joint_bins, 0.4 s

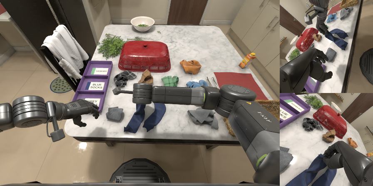R joints 64 19 -87 107 27 -94 93, 439 -7 102, 0 0 -100, 99 -13 0, 0, tips 16 46 121, 22 59 126, 3 55 124, -12 52 122, -28 55 109. L joints 94 82 -119 140 55 -38 25, 302 219 146, 0 -1 -100, -71 70 0, 39, tips 15 -19 124, 21 -74 125, 4 -74 125, -13 -75 122, -28 -76 109. Torso joints 321. Base. Head 0 52. Camera 77 2 644, 60 0 -80, 0 -100 0

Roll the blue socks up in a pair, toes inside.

138 129 140 159 142 103 125 0 128 129 128 128 128 128 128 128 128 128 128 128 128 127 128 128 128 128 128 128 128 128 106 128 128 128 128 128 128 128 128 128 128 128 128 128 128 128 128 128 128 128 128 128
